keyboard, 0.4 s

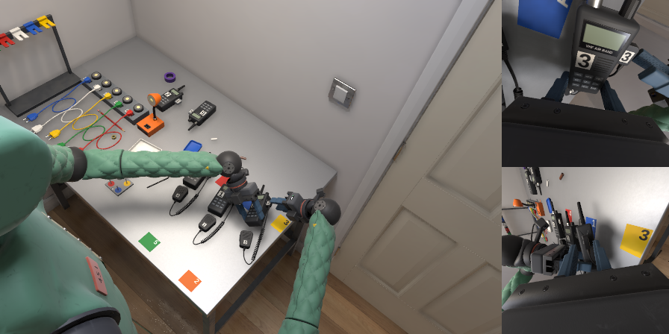R 189 1156 701, -62 62 48, 61 77 -20, 29. L 110 1195 672, 45 73 -51, 75 -62 -24, 58. Base. Camera 1256, 7 80 59, 100 -9 0

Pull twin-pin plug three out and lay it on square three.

R> f1 w1 L> w1 l1 x11
